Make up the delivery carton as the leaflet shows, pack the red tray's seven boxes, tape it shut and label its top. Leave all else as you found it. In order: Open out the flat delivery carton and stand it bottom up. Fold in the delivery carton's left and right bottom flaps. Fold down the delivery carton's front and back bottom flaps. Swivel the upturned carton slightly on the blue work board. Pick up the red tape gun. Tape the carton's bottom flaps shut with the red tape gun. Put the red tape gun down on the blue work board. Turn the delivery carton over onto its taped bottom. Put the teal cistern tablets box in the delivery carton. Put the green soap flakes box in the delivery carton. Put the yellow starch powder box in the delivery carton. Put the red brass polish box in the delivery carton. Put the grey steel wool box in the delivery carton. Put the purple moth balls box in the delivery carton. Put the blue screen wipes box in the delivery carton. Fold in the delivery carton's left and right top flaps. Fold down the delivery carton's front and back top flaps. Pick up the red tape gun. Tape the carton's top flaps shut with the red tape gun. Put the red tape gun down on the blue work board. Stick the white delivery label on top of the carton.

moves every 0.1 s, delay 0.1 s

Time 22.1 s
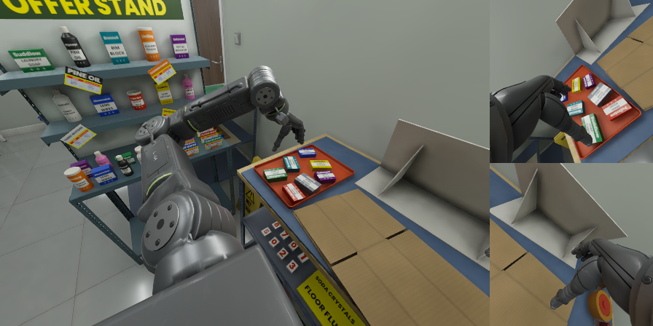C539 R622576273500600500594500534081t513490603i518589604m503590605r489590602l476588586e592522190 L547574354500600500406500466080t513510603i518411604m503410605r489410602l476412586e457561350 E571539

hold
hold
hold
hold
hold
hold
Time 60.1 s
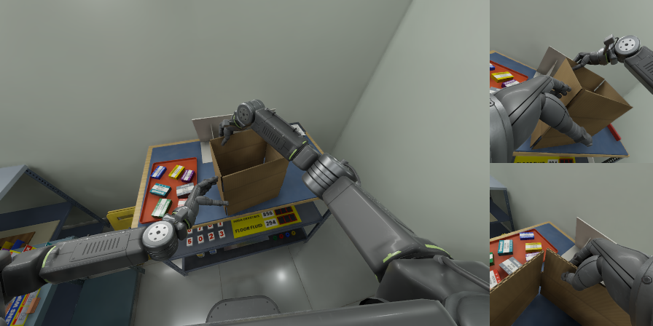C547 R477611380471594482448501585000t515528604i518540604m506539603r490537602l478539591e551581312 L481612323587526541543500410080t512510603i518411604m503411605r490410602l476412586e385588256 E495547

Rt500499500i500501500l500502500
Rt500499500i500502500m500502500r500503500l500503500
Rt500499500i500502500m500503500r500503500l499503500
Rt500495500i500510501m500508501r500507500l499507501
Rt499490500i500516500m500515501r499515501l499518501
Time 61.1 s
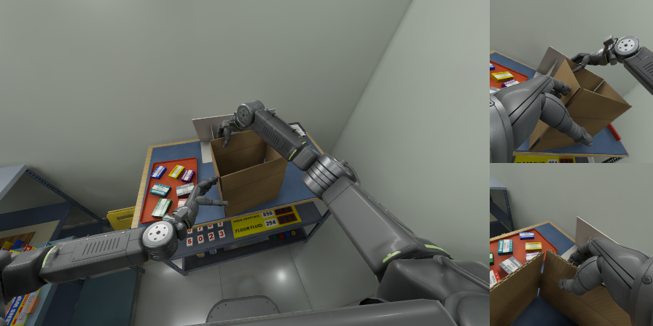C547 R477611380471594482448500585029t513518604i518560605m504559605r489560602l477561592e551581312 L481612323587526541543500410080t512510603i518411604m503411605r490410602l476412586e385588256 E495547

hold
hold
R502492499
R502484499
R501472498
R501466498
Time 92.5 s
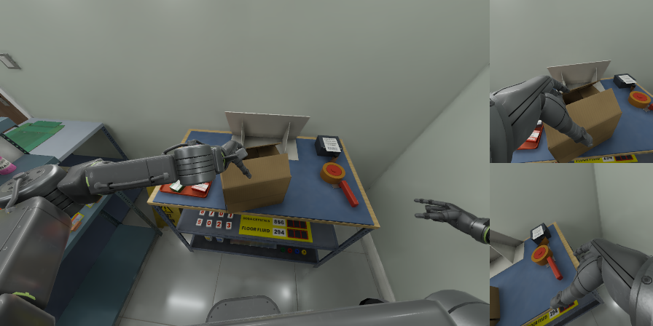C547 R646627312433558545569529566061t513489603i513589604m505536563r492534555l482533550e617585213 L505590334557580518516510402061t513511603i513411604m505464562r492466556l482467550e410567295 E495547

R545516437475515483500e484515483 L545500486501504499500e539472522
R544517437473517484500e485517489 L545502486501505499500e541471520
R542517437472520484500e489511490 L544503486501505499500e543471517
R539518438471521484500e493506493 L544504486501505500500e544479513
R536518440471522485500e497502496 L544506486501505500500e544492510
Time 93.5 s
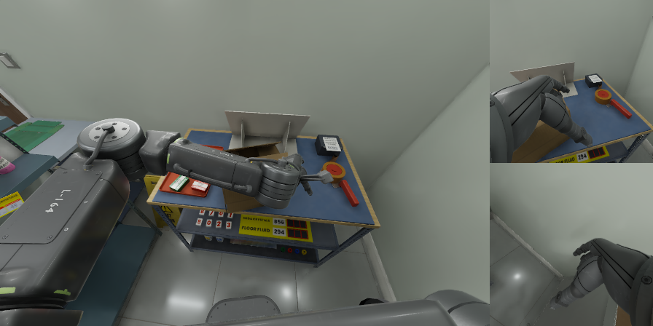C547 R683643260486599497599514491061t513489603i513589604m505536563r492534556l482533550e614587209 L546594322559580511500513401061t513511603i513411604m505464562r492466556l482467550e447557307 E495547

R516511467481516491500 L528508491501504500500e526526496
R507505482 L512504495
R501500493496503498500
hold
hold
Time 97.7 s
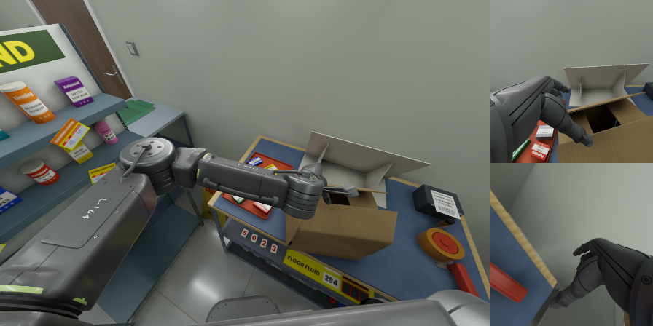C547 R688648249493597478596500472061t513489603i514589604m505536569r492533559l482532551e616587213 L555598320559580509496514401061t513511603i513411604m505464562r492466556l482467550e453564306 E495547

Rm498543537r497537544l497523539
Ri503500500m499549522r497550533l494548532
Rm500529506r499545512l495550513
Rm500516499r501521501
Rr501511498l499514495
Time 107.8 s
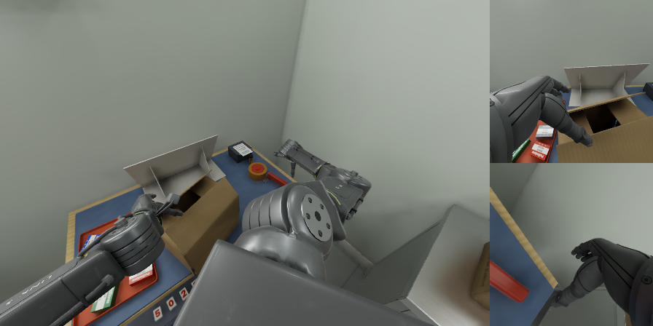C542 R565651406516598489564498577077t513496604i518583605m503587605r490587602l476587587e569590323 L445600318519580557587514452061t513511603i513411604m505464562r492466556l482467550e413566220 E431541

R474508505513489504500t500515500i500486500m500488500r500488500l501491504
R471509507513492504500t500514500i500487500m500488500r500488500l500492503
R470510509512497505500t500506500i500494500m500488500r500488500l500492502
R469510512509504506500t500504500i500495500m500489500r500490500l500491501
R468510513505509506500t500504500m501500500l500491501e475512518
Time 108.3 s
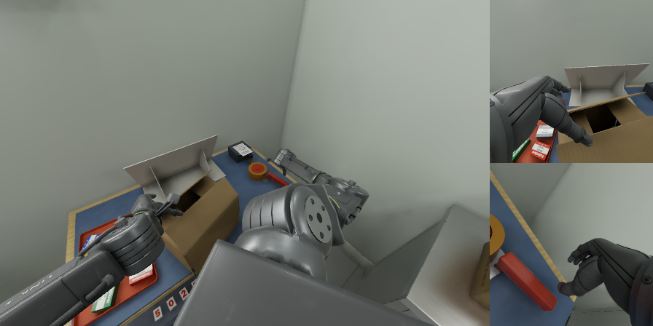C542 R554655410511599507557488581043t513512604i518566605m503569605r490569602l477573591e567595320 L445600318519580557587514452061t513511603i513411604m505464562r492466556l482467550e413566220 E431541

R467508514499510505500t501517497i500491499m500499499r500497500l500494500
R467508513493509503500t500499500i500500501m500499500
R470511511489507502500t501510498i500494499m500493499
R474513509488504501500t499493501i500503500m500497500
R484509505492502500500i500502500
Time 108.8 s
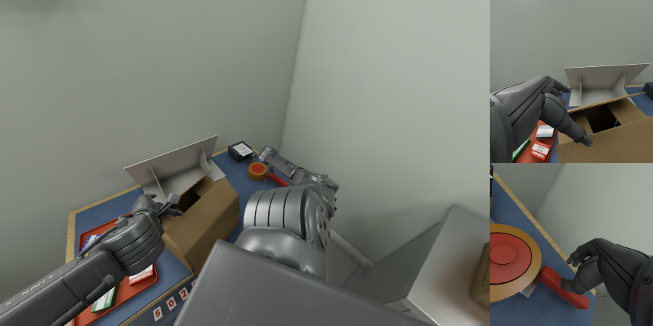C542 R538661416506600497568498573027t513522603i518560605m504563604r490564602l477566592e551599332 L445600318519580557587514452061t513511603i513411604m505464562r492466556l482467550e413566220 E431541

hold
Rt500497501
hold
hold
hold
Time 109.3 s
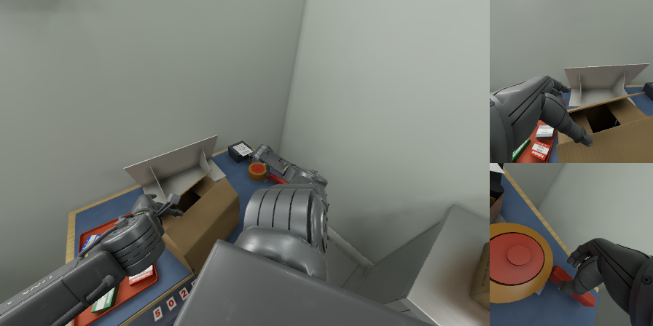C542 R536662417507600494569500573036t513515605i518563605m504564605r490564602l477566592e548599334 L445600318519580557587514452061t513511603i513411604m505464562r492466556l482467550e413566220 E431541

R500499499
hold
R500498498
R500498498
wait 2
R500509499497500498500
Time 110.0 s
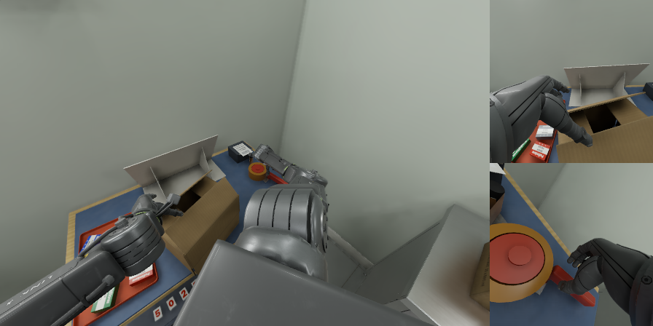C542 R536662417507600494569500573036t513515605i518563605m504564605r490564602l477566592e548599334 L445600318519580557587514452061t513511603i513411604m505464562r492466556l482467550e413566220 E431541

R500520499494500495500t500503500i500497500m500498501r500497500l500497500
R500527498493500493500t500506500i500495500m500496501r500495500l500495500
R500525498493500492500i500495500m500496500r500495500l500495500
R500516498t500505500i500495500m500494500r500495500l500495500
R500506498t500505500i500495500m500494500r500495500l500495500
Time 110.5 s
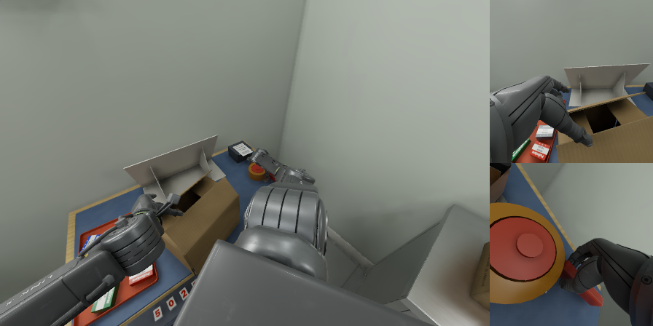C542 R536672417515598485569500573027t513520605i518559605m504560605r490560602l477561592e536601338 L445600318519580557587514452061t513511603i513411604m505464562r492466556l482467550e413566220 E431541

Rt500505500i500495500m500495500r500495500l500495500
Rt500504500i500501500m500494500r500495500l500495500
Rt500506498i500497499m500498499r500494500l500495500
Rt502520493i499489497m500495498r500497499
Rt504533484i499482494m500492496r500495498
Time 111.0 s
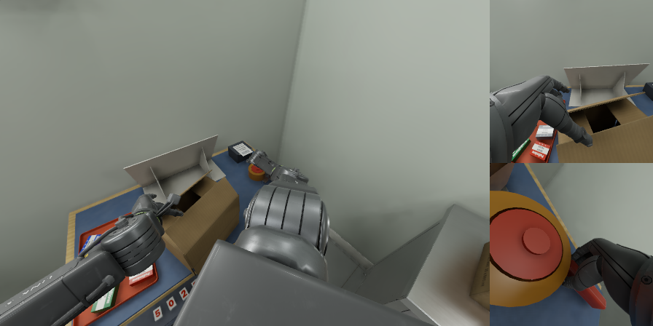C542 R536673417516598485569500573019t513523605i518555605m504554606r489553603l477553592e536601338 L446600318519580557587514452061t513511603i513411604m505464562r492466556l482467550e413566220 E431541

Rt504536481i499482493m500491496r500494498l501498500
R501499499500500500500t504536481i499481492m500490496r501495498
R502496499499499498500t504535482l501497499
R510482502496493488500i500480492
R518465507494486476500m501490496
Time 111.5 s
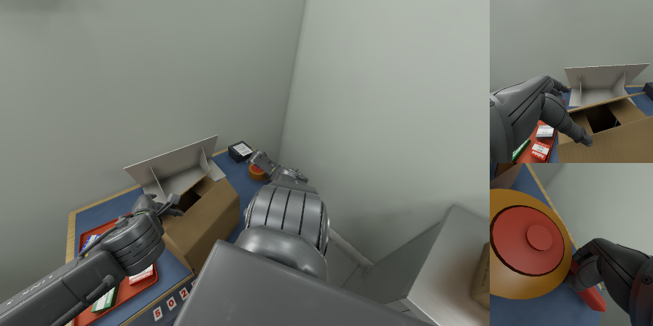C542 R537672417518597484568500574016t513526604i515554605m503554605r490553602l477552592e536600339 L446600318519580557587514452061t513511603i513411604m505464562r492466556l482467550e413566220 E431541

R522455513496479465500
R520455516501475460500
R516460518509470458500t502535481r500498500
R511468519516466459500
R508477520522462462500
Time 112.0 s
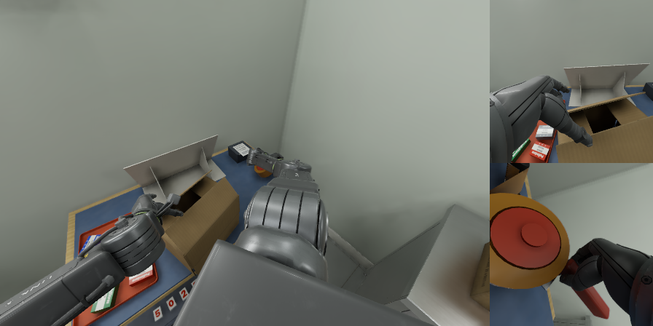C542 R546656423566576498535473590016t515525604i515554605m503553605r490551601l477550591e539595341 L446600317519580557587514452061t513511603i513411604m505464562r492466556l482467550e413566220 E431541

R506484520526460466500
R503485516528461471500t500535482
R501483511529464476500
R500476508528467481500
R500472506526469484500
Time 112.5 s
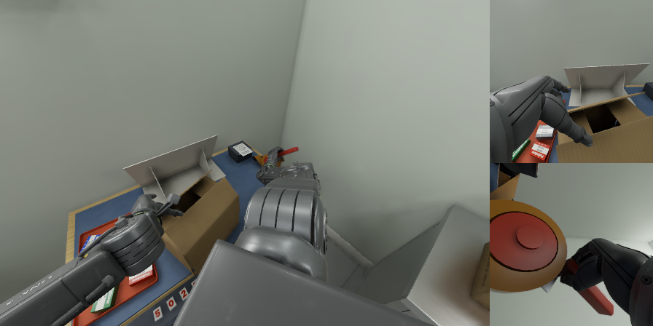C542 R548645435573518566456438565016t513525604i515554605m503553605r490552602l477551591e542598338 L445600317519580557587514452061t513511603i513411604m505464562r492466556l482467550e413566219 E431541

R500476504518477489500
hold
hold
R500496497
Rm501492497r500496499l500499500
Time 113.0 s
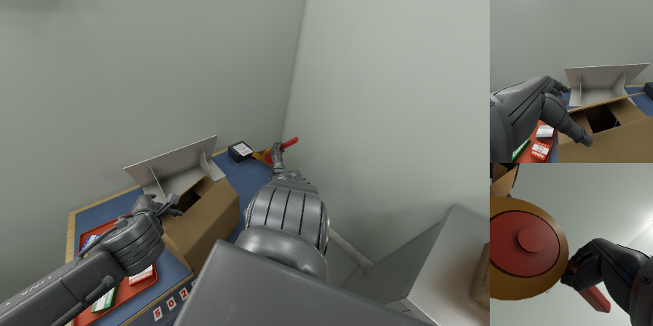C542 R547638438554495584435435538016t513525604i515553605m503553605r490552602l477551591e536602337 L445600317519580557587514452061t513511603i513411604m505464562r492466556l482467550e413566219 E431541

hold
hold
B494502495
B483508484
B470514472
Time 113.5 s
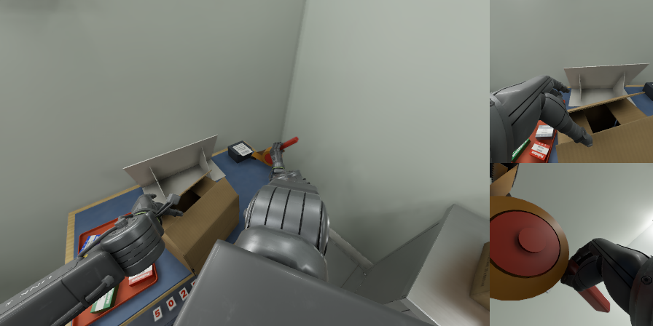C542 R548638437555495584435435539016t513525604i515553605m504553605r489552602l477552592e540602334 L446600317519580557587513452061t513511603i513411604m505464562r492466556l482467550e415566218 E431541

B459519463
B452523456
B449525453
Rt501536481l501498500 B450524454
B455521459
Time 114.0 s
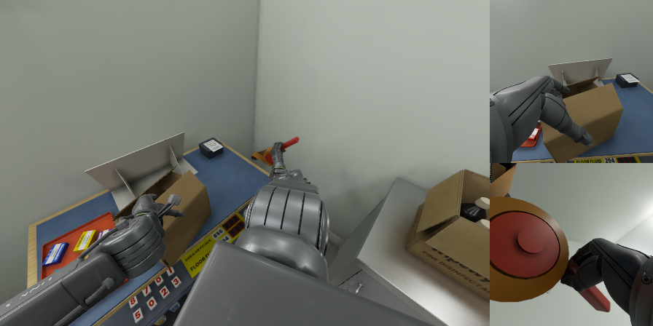C542 R547637438555495584435434538016t512525604i515553605m504553605r489553602l477552592e539602334 L445599317518580557587514452061t513511603i513411604m505464562r492466556l482467550e413566219 E431541

B465517467
Rl500496499 B477511478
B490504490
hold
R496500501
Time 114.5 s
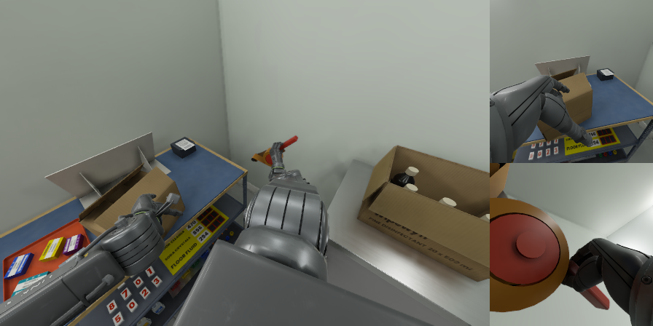C541 R546637438555495584435434538016t511524604i515553605m504553605r489553602l476551592e534603338 L445599318518580557587514453061t513511603i513411604m505464562r492466556l482467550e411567221 E431541

hold
Rm500493498l501496499
hold
hold
hold
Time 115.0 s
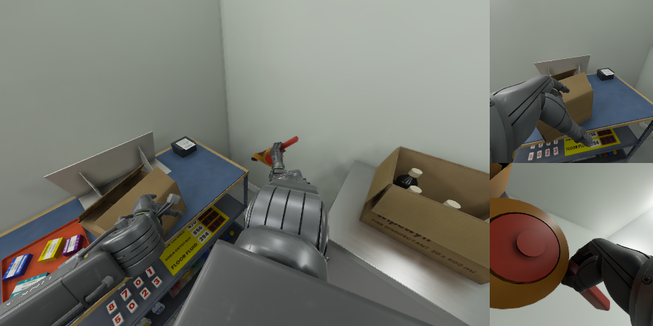C542 R547637438555495584435434538016t511524604i515553605m503553605r489553602l476551592e536602337 L446599317519580557587514452061t513511603i513411604m505464562r492466556l482467550e412566220 E431541

hold
hold
hold
hold
hold
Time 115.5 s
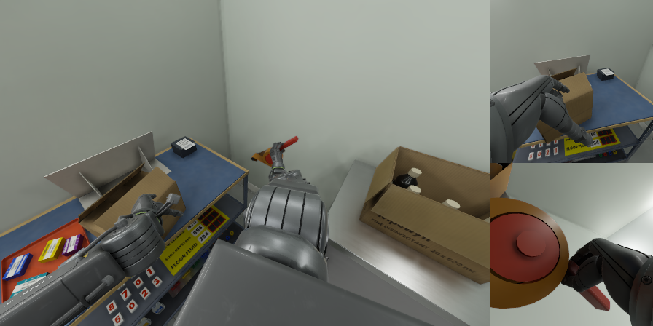C542 R547638438555495584435434539016t511524604i515553605m503553605r489553602l476551592e536602336 L446600317519580557587513452061t513511603i513411604m505464562r492466556l482467550e413566219 E431541

R500500497e499503500 L501502498e501503502
R500506497e499509500 L500508498e501509502
R500514497e499517500 L500516498e501517502
R500521498e493526499 L500523498e501523502
R500527498e480536498 L501529498e502529502
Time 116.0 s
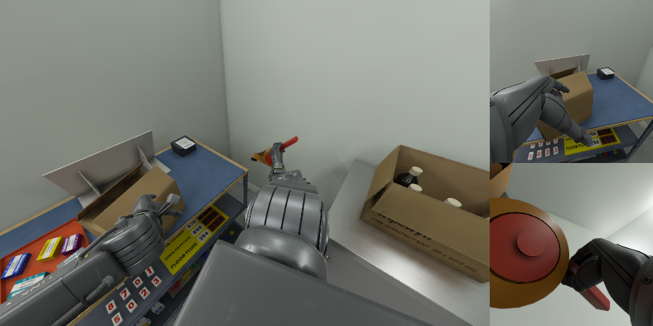C542 R547638437555495584435434538016t511524604i515553605m503553605r489553602l476551592e536604336 L445600317519580557587514452061t513511603i513411604m505464562r492466556l482467550e413568219 E431541

R500529498e476538498 L501531498e502530502
R500527497e483535498 L500530498e502530502
R500524497e496528500 L500527498e501528502
R501524497e498527500 L501526498e501527502
R501524498e498527500 L502526498e501527502
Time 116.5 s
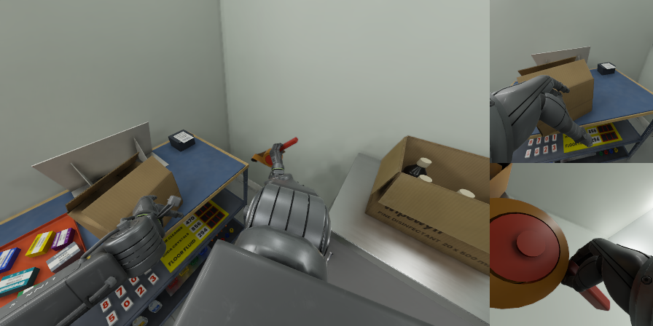C542 R547639437555495584435434538016t511524604i515553605m503553605r489553602l476551592e530607336 L445601318519580557587514452061t513511603i513411604m505464562r492466556l482467550e413569219 E431541

R500524498t504536482m500494498l502496499e498527500 L501526498e501527502
R500523498e502526500 L500525498e501527501
R500524497e501526500 L500526498e501527501
R501524497e501526500 L501526498e501527501
R500520497e515519502 L501523498e501525502
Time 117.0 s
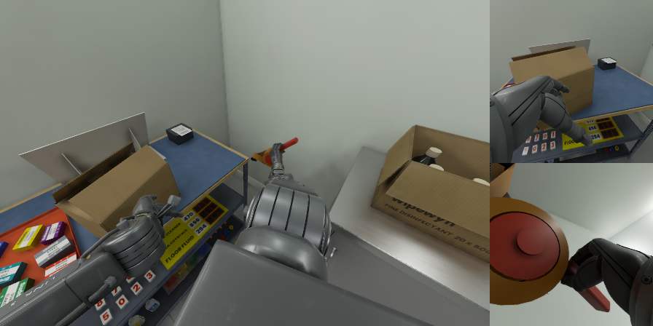C542 R547639438555495584435434539016t512524604i515553605m503553605r489552602l477551592e530607336 L445601318519580557587514452061t513511603i513411604m505464562r492466556l482467550e413568220 E431541

R500514498e523511503 L501516498e501520502
R500505498e516505502 L501508498
Re505503501
hold
hold
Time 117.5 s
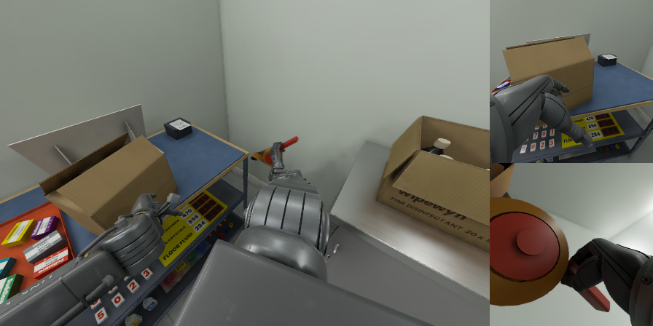C542 R547637438555495583435434538016t512524604i515553605m503553605r489552602l477551592e536602337 L446600317519580557587514452061t513511603i513411604m505464562r492466556l482467550e413566220 E431541

hold
hold
hold
Rt502537481i502482493r500497499 Lm500500502
Li502500500m499499514r500501508l500500502
Rt502536482i500483494l501496499 Li503500500m498483533r499494529l501501517
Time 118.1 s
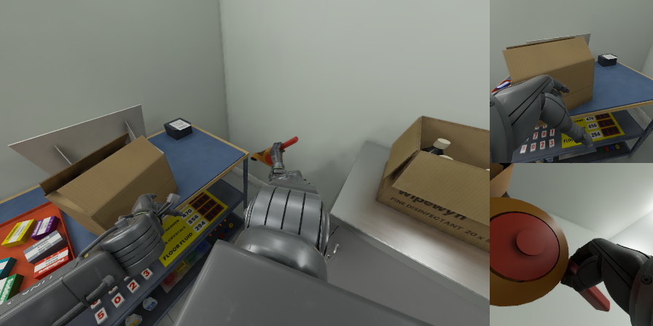C542 R547638438555495584435434538016t512524605i520552605m503553605r489553602l477551592e536603337 L446600318519580557587514452060t513511603i513411604m505464567r492467557l482467550e413566220 E431541

Ri498487495 Li504500500m498462539r497467545l498485537
Lm499454527r498451537l494456536
Rt502537481i499485494m500495499 Li502497499m500463510r499455517l493446518
Lm500479500r500475503l495463501
Lm500491499r500486498l500483494
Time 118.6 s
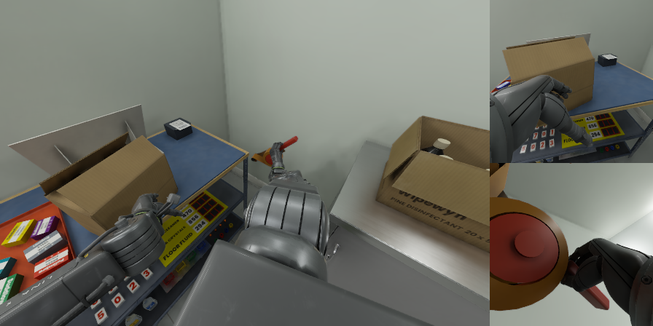C542 R547638438555495584435434538016t512524605i519552605m503553605r489553602l477551592e536603337 L445600318519580557587514452080t513511603i518414605m503414606r490417604l476418589e413566220 E431541

Ll501494497
Ll501496498
E511498
E538493
E572486
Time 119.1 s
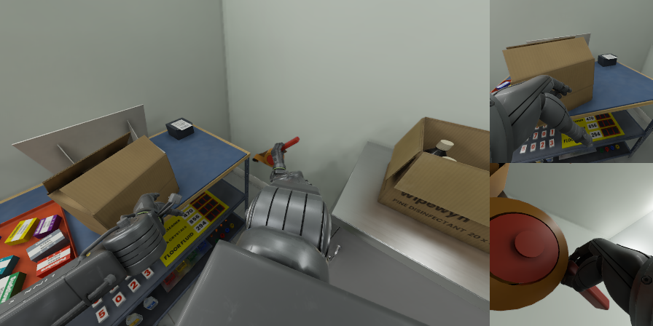C541 R552638436557495582436434540016t512524605i519552605m503553605r489553602l477551592e539603336 L448600319520580557586514450080t513511603i518414605m503410605r489410602l476412586e413566222 E432541

E602480
E617477
E615478
E594482
E560488
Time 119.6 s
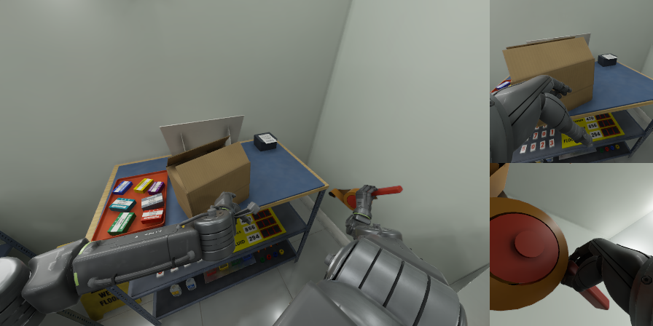C535 R660640371593495536470434569016t512524605i519552605m503553605r489553602l477551592e592605295 L507602333548580535543514411080t513511603i518413605m503410605r489410602l476412586e423569272 E467534

hold
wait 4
Rt503537481m501495498r500497499
hold
hold
Re498504498
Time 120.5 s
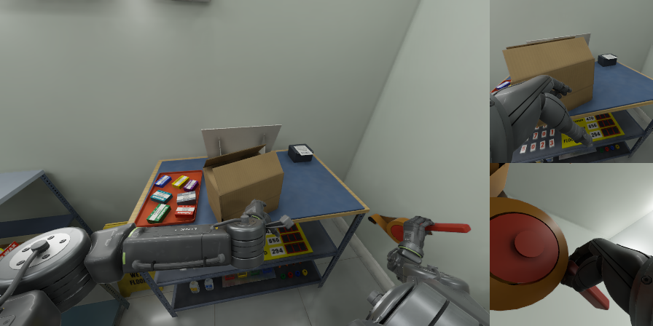C533 R674641354596495526477434572016t512524605i519552605m503553605r489553602l477551592e598606285 L518603331552580530533514407080t513511603i518413605m503410605r489410602l476412586e428569280 E473533

hold
Re496508496
hold
Re495508497
hold
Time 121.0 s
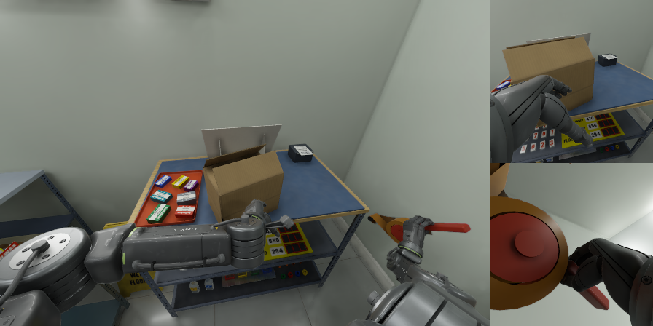C533 R674641354596495526477434572016t512524605i519552605m503553605r489553602l477551592e597608284 L518603331552580530534514407080t513511603i518413605m503410605r489410602l476412586e428569280 E473533

R499498497e494508498
Re494508499
R498488503500499501500 L494491504501502500500
R497470511499497502500e513500470 L487478512504504501500
R496454518499496503500t503537481m500495499l501495498 L481467519505506502500
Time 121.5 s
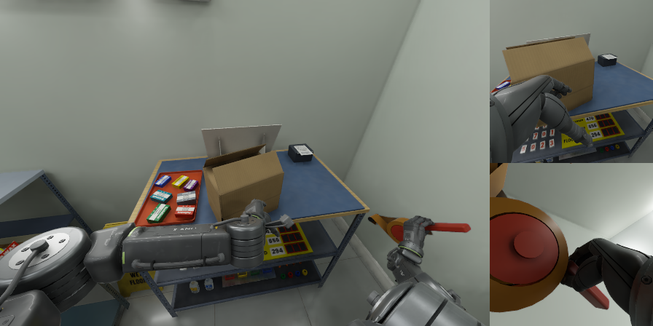C533 R673639355596496527477435572016t512524605i519552605m503553605r489553602l477551592e597610278 L517601332552580530532514406080t513511603i518413605m503410605r489410602l476412586e426567279 E473533

R494444522499495504500 L476459525507506502500
R492439525498494504500e511493486 L472453531507506502500e481471494
R492441526498493504500e513487489 L468451536507503501500e484471494
R492443524498494503500e510490495 L467452538507500500500e488473494
R492445524498493503500e512487501 L466456540506495499500e494479496
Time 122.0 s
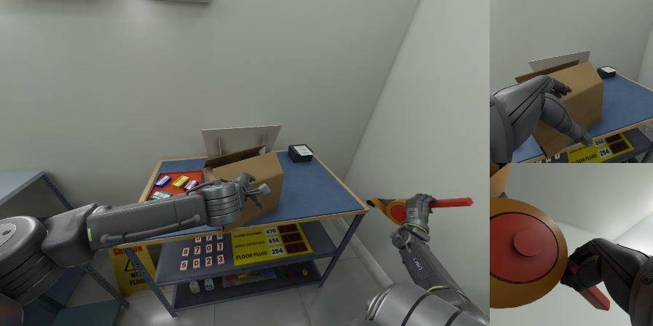C533 R671616366594502534475436573016t513524605i519552605m503553605r489552602l478550591e604607269 L505583346552578534524524406080t513511603i518413605m503410605r489410602l476412586e419556277 E473533

R491443525498493503500e508489506 L463460542504490498500e500483499
R489439527498493504500e505490512 L459471544499484497500e506486502
R487435529497493504500 L454484544494479497500e512490504
R485430531497492503500 L455505539491478497500e515498506
R483429531497491502500 L461526531490480497500
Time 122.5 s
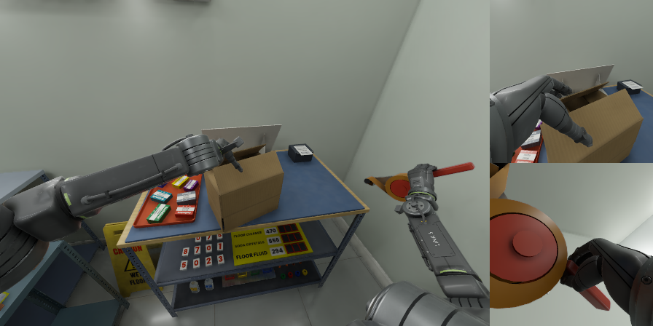C533 R667590379590510543472438573016t513524605i519552605m503553605r489552602l478550591e608600273 L487569367547577543544522413080t513511603i518413605m503410605r489410602l477412586e420550277 E473533

R480430530496490502500 L474538518493486498500
R477432529495490502500 L486539507
R471437528494489502500 L495537500
R467443525494489501500e507451516 L498534498
R461453522494489499500e502464515 L500532498
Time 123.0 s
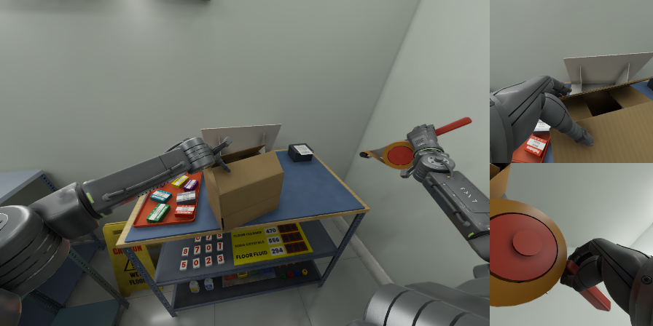C533 R657560394582515555461443573016t513524605i519553605m503553605r489552602l478550591e617573279 L478583373542580544557514419080t515511603i518413605m503410605r490409602l477412586e422557278 E473533

R456462517493488497500e500476510 L500529498t497500500r499501501
R446477512493486495500e500489505 L501522498t495502499r498501501
R437491508493483493500e500499500 L501515499t494502499
R432504508496479494500e499508499 Lt492502499
R431512509499475496500i498484494r501498500l499497499e499507500 Lt491503498
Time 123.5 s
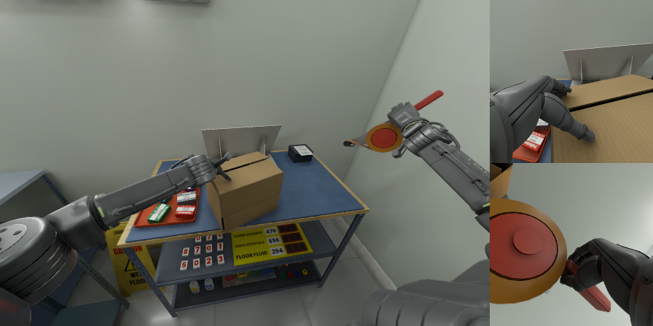C533 R634549401570516570442454568016t513524605i519553605m503553605r489552602l478550591e617569282 L478592374542580544557515419080t518508604i518413605m503410605r492410602l477412586e422561279 E473533

R434517511502473498500e498506504 Lt490503498r496501501
R438521513503473500500 Lt489504498
R442523514505473502500 Lt490504498r495501501
R445525515506472504500i498483493r500497499l500496499 Lt489505497
R449525515506473504500 Lt488505497r495502501
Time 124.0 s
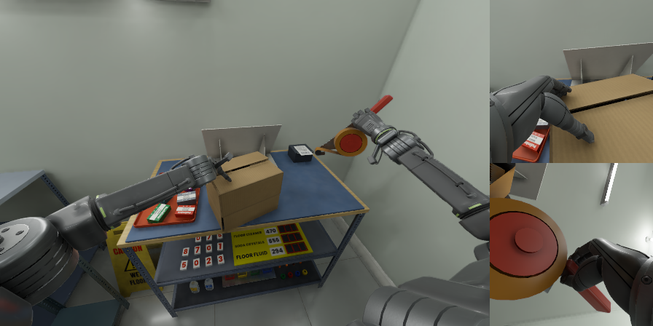C533 R604557407537512592420454538016t513524605i518553605m503553605r490552602l477550591e615573286 L478592374541580544558515420080t516509604i518413605m503410605r491409602l477412586e422561279 E473533

R453524515506475504500 Lt488505497r494502501
R460520513505478504500 Lt488504497
R467517511504481504500e489480527
R477512508503486503500e490480524 Lr495503501
R485508505503490503500
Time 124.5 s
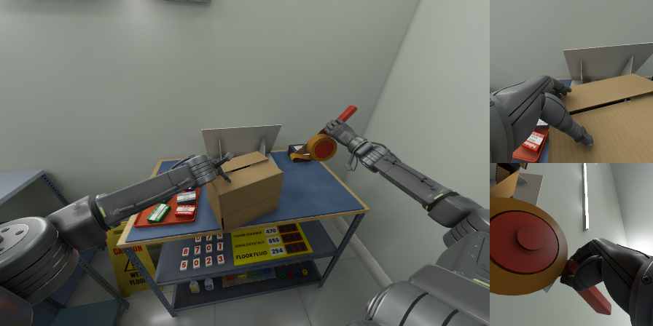C533 R584568414502505600415447504016t513525604i516553605m503553605r490552602l477549591e610569297 L478592374541580544558515420080t513512603i518413605m503410605r489409602l477412586e422561279 E473533

R487507504503492502500 Lt490502498
R485507504502491502500 Lr497503501
R483508505502491502500 Lt490501498
R483508505502491503500
R480510506503489503500 Lr498503500
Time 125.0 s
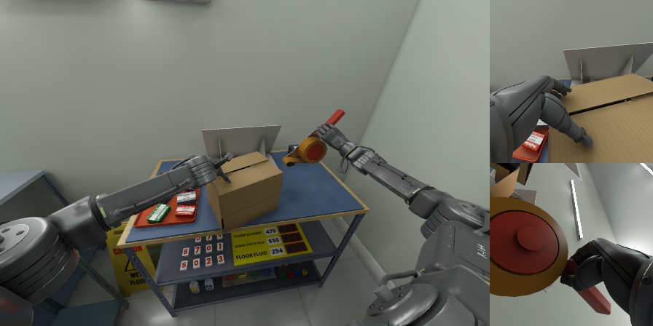C533 R578572417488500599417444490016t513525604i516553605m503553605r490552602l477549591e604575303 L478592374541580544558515420080t512512603i518413605m503410605r488410602l477412586e422561279 E473533

R476513509504486504500t501536481i501482492r500498500l501496499 Lt490500498
R472516511504484504500
R469517513505483505500 L500506499t490499499
R472513510504485504500t500536482i498484494r500497499l501496499 Lr499503502
R480506505 Lt490498499
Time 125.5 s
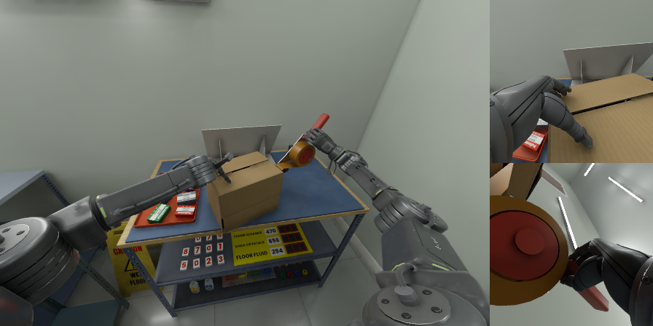C533 R567579421466492594426441468016t513524605i520553605m503553605r489552602l477550591e584582318 L478592374541580544558515420080t512512602i518412605m503410605r489410601l477412586e422561279 E473533

R491499500500496501500 Lt491498499
hold
Lt490498499
Lt492498499
Lt493498499
